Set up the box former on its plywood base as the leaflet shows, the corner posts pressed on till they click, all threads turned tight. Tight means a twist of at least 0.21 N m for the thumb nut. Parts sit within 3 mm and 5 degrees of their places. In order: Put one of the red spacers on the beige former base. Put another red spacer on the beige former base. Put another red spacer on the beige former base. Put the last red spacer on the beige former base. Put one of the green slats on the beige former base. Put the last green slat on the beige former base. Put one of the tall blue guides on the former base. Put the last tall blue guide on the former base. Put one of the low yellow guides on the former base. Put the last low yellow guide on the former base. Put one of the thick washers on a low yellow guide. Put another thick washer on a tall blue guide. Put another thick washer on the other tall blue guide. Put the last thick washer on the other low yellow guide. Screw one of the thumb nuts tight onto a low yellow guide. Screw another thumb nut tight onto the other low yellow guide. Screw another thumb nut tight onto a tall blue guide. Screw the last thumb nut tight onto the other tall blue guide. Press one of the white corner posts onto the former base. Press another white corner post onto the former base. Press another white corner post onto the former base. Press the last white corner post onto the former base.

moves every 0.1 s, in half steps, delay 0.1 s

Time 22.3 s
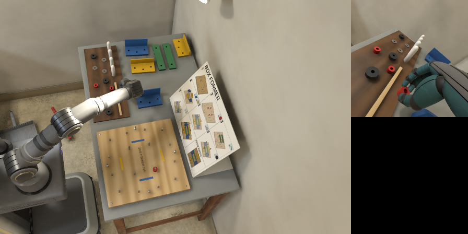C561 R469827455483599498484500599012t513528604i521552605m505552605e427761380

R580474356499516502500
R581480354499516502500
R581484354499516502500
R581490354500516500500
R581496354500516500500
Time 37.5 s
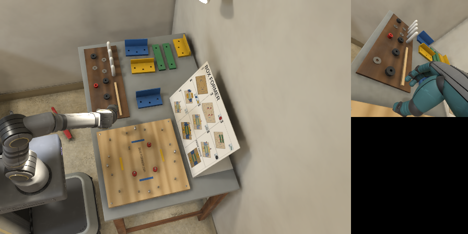C561 R456824425500600499517501599044t513511604i520568605m506567605e396739363

R424510656503490499500
R423514655503490499500
R424516654503490499500
R426520650502490501500
R431524639502490501500
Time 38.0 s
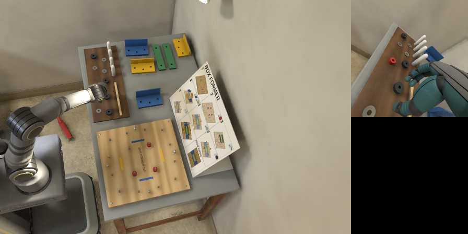C561 R440826457500600499509501600044t513511604i520568605m506567605e403743373

R439530623
R454536594501494498500
R470540567501496498500
R483532537
R493520517
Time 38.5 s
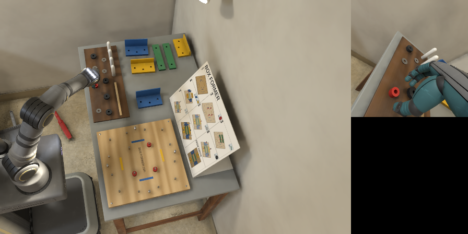C561 R432832475500600499506501600044t513511604i520568605m506567605e406748384

hold
hold
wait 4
R502498497
hold
hold
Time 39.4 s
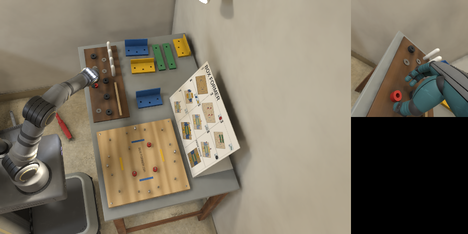C561 R431834476500600499505501600044t513511604i520568605m506567605e407750386

hold
hold
R501514498t500506500i500494500m500495500
R501530498t500512500i500489500m500489500
R501542498t500512500i500488500m500488500
R501540498t500511500i500489500m500489500
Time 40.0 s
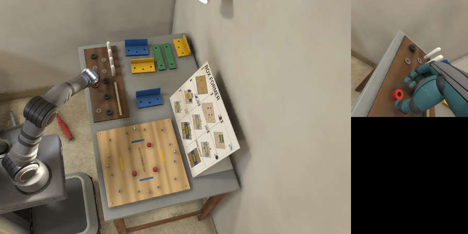C561 R431836476500600499505501600030t513518605i520560605m506561605e407750386

R499530497t500503500i499499500m500499500
Ri500499500m500499500
Rt500501500i500499500m500499500
Rt500505498i500496499m500496499
Rt500502500i500498500m500498500
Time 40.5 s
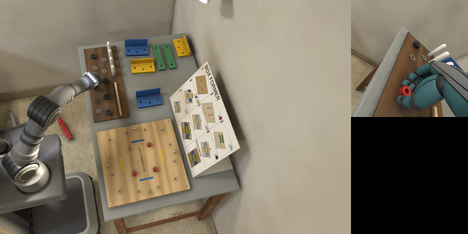C561 R431841476500600499505501600016t513525604i520554605m506554605e409752388

Rt500503500
Rt500507499i499497500m499497499
Rt501512496i499495498m499494497
Rt501512496i499494498
Rt501512496i499493498m500492498
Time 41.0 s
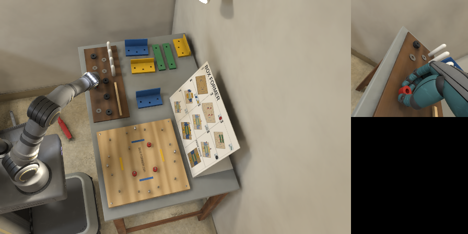C561 R431841476500600499505501600012t513528604i520552605m505553605e409752388

R501494498m500493498
R502476497
R507454490502502501500t500512496i499495498
R522440464502508501500
R539436435500518500500
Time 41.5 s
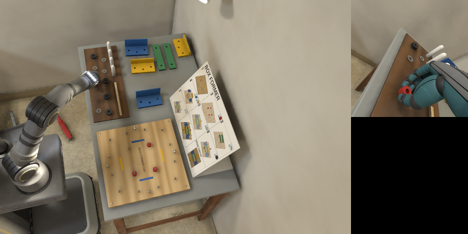C561 R431838475500600500506500600012t513528604i520551605m505553605e409751387

R558444402500526500500
R570452378500534500500
R577462364500536500500
R581468357500538500500
R582476355499540502500
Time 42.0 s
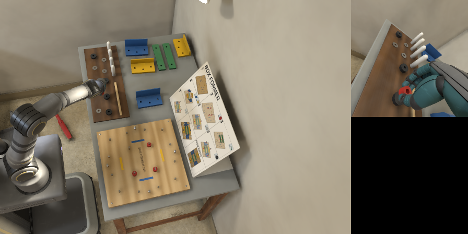C561 R444827454500600501526499597012t513528604i520551605m505553605e401742372

R582480355499540502500
R582482355497540501500
R583484354498540499500
R583488354498540499500
R583492354500540500500
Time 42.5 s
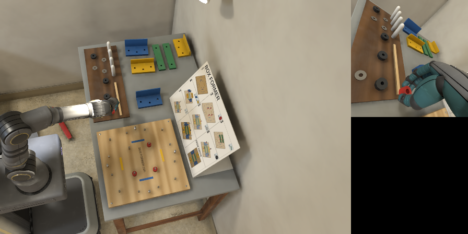C561 R458824429500600500548500588012t513528604i520551605m505553605e394739365

R582496355499540502500
R581500357500538500500
R573510369498536499500
R564518386498530499500
R546532417497522501500
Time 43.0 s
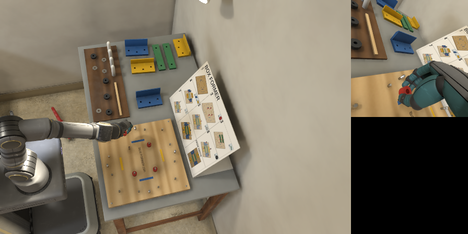C561 R474825401500600500570500572012t513528604i520551605m505553605e393739360

R531540446499514502500
R517536471500508500500
hold
hold
hold
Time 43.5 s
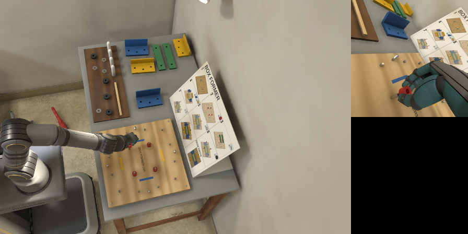C561 R478830394500600500574500567012t513528604i520551605m505553605e397739360

hold
R500500500
hold
R497506501
R496514499
R496518499i500495499m500492496
R498518499
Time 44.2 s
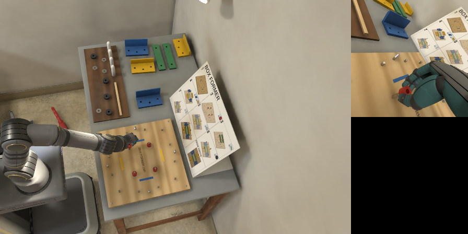C561 R477832394500600500574500567012t513528604i520551605m505553605e398740359

R500516500
R501516498
R500516500
R500518500
R500520500
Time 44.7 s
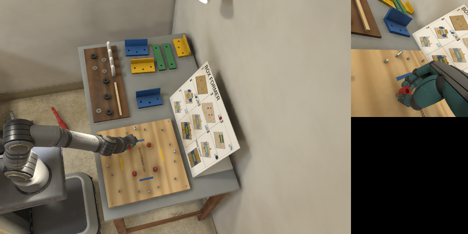C561 R477835394500600500574500567012t513527604i520551605m506552605e400740359

R501522498
R501522498
R501520498t500511497i499496499m499493498
hold
R502508501
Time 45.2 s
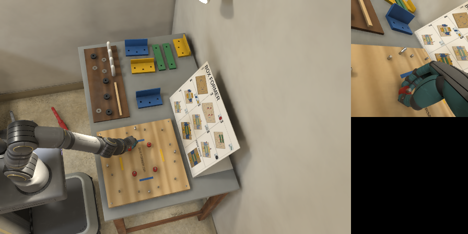C561 R477839394500600500574500567012t513527604i520551605m505553605e402741359

Rt500510497i499497499
Rt500508497i499498499m500495497
Rt500507498m500496498
Rt500506498i500499499
hold
R501500498t500502500i500499500m500499500
R501498498t500499500i500500501m500501500
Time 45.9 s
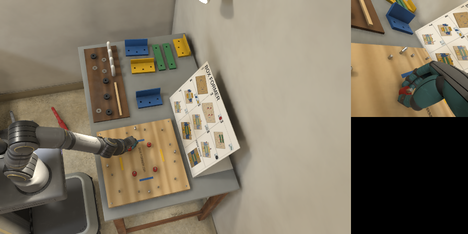C561 R477839394500600500574500567013t513526604i520551605m505552605e403741359

Rt500499500i500501500m500501500
Rt500498500i500502500m500502500
R500496500t500498500i500503500m500502500
R500490500t500494500i500506500m500506500
R500472500t500489500i500512500m500511500
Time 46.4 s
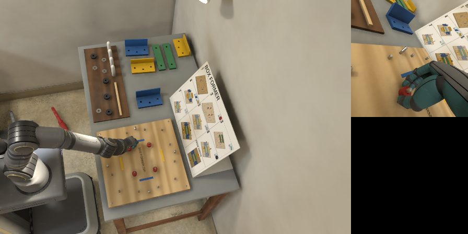C561 R477839394500600500574500567020t513523604i520555605m505556605e402741359

R500454500t500485500i500516500m500516500
R501436498t500482500i500518500m500517500
R501426498t500487500
R501428498
R501436498
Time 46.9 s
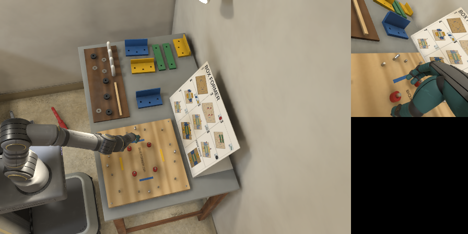C561 R477828394500600500574500567060t512503605i520576605m505576605e395739360

R501456498
hold
hold
hold
hold
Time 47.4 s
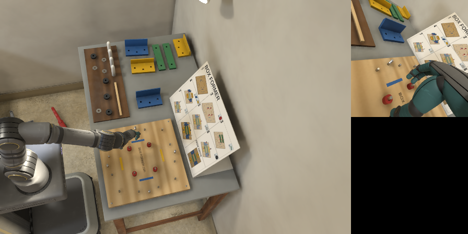C561 R477822394500600500574500567062t512502604i520576605m505576605e392738360

hold
hold
hold
R499500502
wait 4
B501502500
B505510500
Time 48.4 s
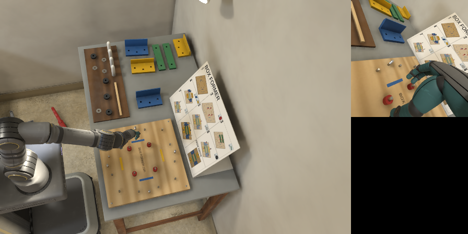C561 R477822394500600500574500567062t512502604i520576605m505576605e392738360

B511522500
R502502504 B518534500
B523544500
B526552500
B529558500
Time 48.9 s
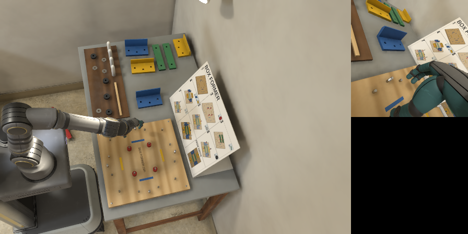C561 R481822413500600500574500567062t512502604i520576605m505576605e397738379

B531561500
B531561500
B530559500
B527555500
B524548500
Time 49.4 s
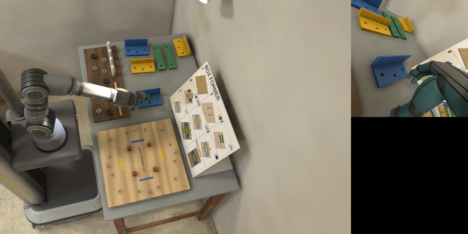C561 R488822446500600500574500567062t512502605i520576605m505576605e403738412

B519539500
B514528500
B508515500
hold
hold
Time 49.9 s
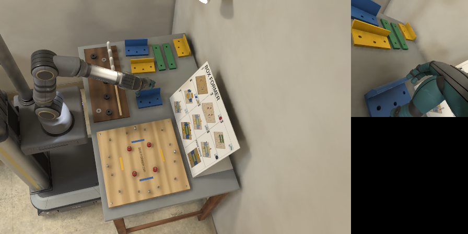C561 R491822460500600500574500567062t512502605i520576605m505576605e406738425

hold
hold
hold
hold
R506484513502502501500
R515470532503506502500
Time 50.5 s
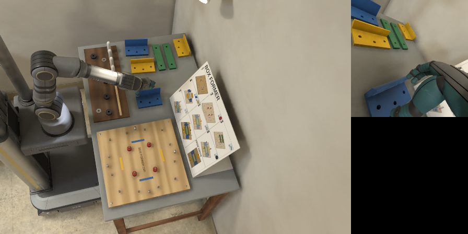C561 R491822460500600500574500567062t512502605i520576605m505576605e406738425

R529468565507512504500
R542478595507520507500
R554494625511526509500
R562506645513528509500
R566514653516530508500
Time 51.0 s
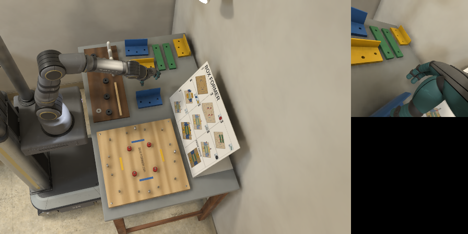C561 R498819477495600505582501558062t512502605i520576605m505576605e415741429

R566522657516530508500
R566528657517532507500
R566534657517532507500
R564540656517532504500
R562546652517530504500
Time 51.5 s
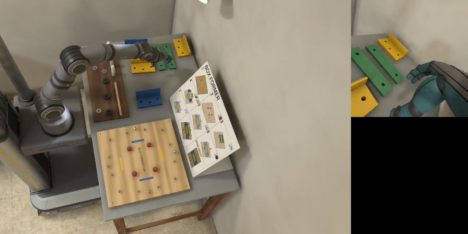C561 R511824507492598517592501540062t512502605i520576605m505576605e430752445

R556550639515528503500
R550552620515524503500
R536554589512518501500
R525554560507512500500
R514540533
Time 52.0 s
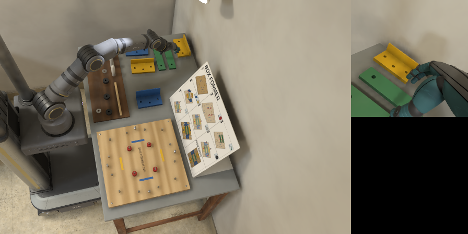C561 R519832528492597525596501527062t512502605i520576605m505576605e437768460

R507524514503504499500
hold
hold
hold
hold
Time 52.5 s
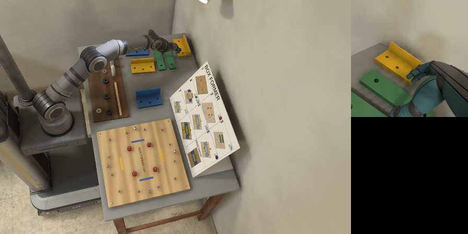C561 R521836531493596527597500524062t512502605i520576605m505576605e438774463

R501514498t500503500i500496500m500497500
R501528498t500508500i500491500m500491500
R501538498t500512500i500487500m500488500
R501536498t500512500i500488500m500488500
R501526498t500510500i500495500m500495500
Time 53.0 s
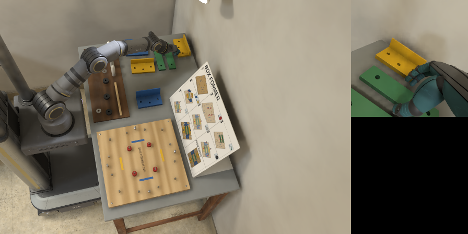C561 R521841531493596527597500524040t513512605i520564605m505565605e439776463

Rt500503500i500496500m500495500
Rt500503500
Rt501506499i499496500
Rt502523494i499489498m500490497
Rt504536486i498482495m500484494
Rt503531488i498484495m500486494
Rt502527491i498484496m499486495
Rt501522494i499487497m499488497
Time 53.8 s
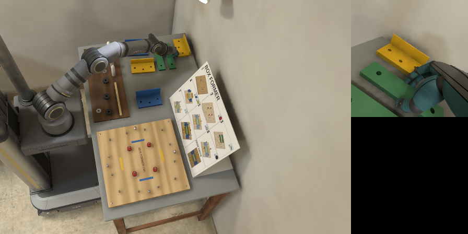C561 R521843531493596527597500524030t513518604i520561605m505561605e439777464

Rt501517496i499490498m499491498
R499494497t501511498i499493499m500494499
R499474497t501508498i499495499m500496499
R500450493t500506499i500496499m500497499
R497426469t500505499
R493418435t500508499
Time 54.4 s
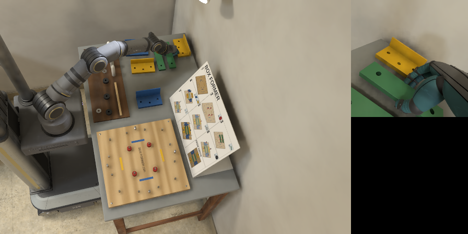C561 R521838530493596527597500524032t512516604i520561605m505561605e438774463

R487424393t501513498i499494499m500495499
R484436362t501518496i499492498m500493498
R480450342t502518496m500492498
R480460332500498500500t501516497
R479468330t502515497i499492499m500493498
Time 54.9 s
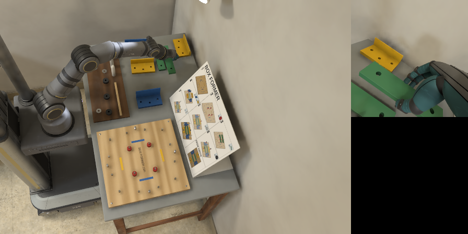C561 R518826506494596527597499524031t512517604i520560605m505561605e433755447

R479474330t502514497
R479478330t501513497i499493499m500494498
R480480328t501512498i499494499
R480482328t501510498m500495499
R479484327t501509498i500495499m500496499
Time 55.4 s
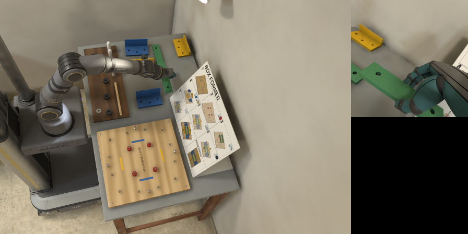C561 R514821474494596527597499525031t513516605i520560605m506561605e425745428

R479486327
R480488328
R480490328t501511498m499495499
R480492328t501513498i499494499
R481494326t501514497m499494498
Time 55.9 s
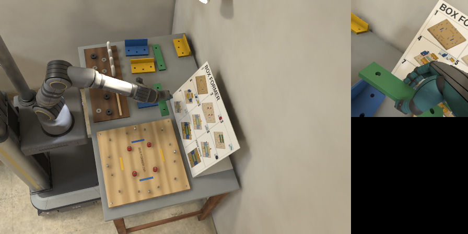C561 R510819442494596527597499525032t513516604i520560605m505561605e418742418

R480496328m500494498
R480498328t501512498
R480502328m500495498
R480506328t501511498
R481514331m500495499
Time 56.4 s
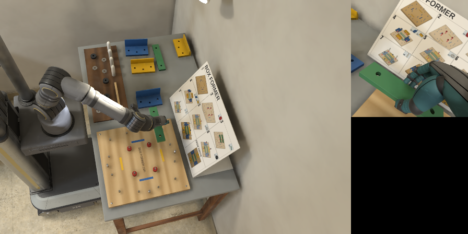C561 R507819409494596527597499525031t513516604i520560606m505561605e417743410

R482524346499498502500
R485534367t501512498
R487546407
R493552442500500500500
R497542472t501510499
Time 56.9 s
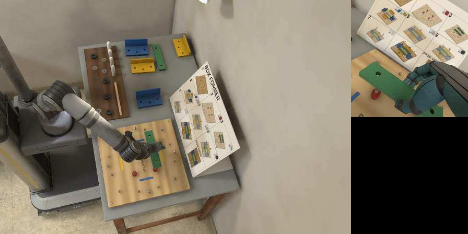C561 R504825387493596527597500526031t513517604i520560606m505561605e421747401

R499526490i499495499
hold
R500504500t501509499m500496499
Rt501507499i500496499m500497499
Rt500506499i500497499m500498499
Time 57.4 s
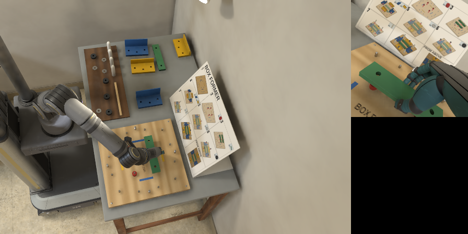C561 R503829384493596527597500526032t513516605i520560605m505561605e423749399

Rt500505499
R502508501497500501500
R503516502t501509498i500496499m500496499
R502520504496502502500t501514497i499494499m500494498
R503520502497502501500t501518496i499492499m500492498
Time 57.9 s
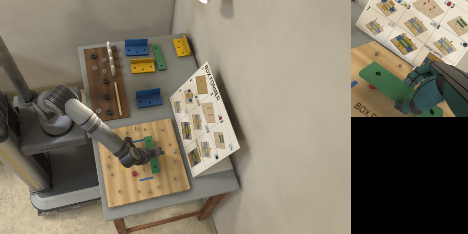C561 R504830385493596526597500526032t513516604i520560605m505561605e423749399

R502516501t501518496i499491498
R500516500
R500516500t502516497i499492498
R500516500t501514497i499493499m499493498
Rt501513498m499494498
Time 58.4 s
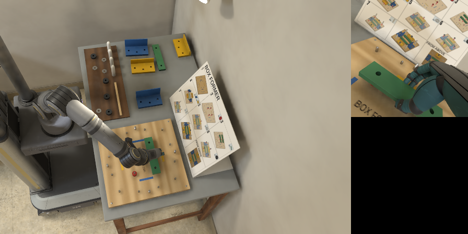C561 R504834385493597525597501525031t513517604i520560605m506560605e424750398

Rt501512498i499494499
Rt501511498m500495498
Rt501510498i500495499m500496499
Rt501509499
Ri500496499
hold
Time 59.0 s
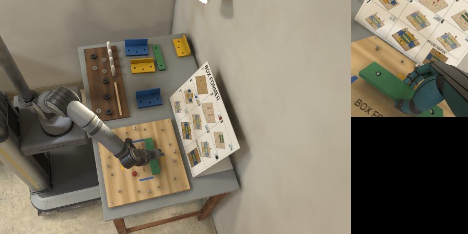C561 R504835385493597525597501525032t513516605i520560605m505561605e424751398

hold
Rt501508498m500496499
R501500503
hold
Rt501512498i499495499m500495499
Rt501517497i499492499m500493498
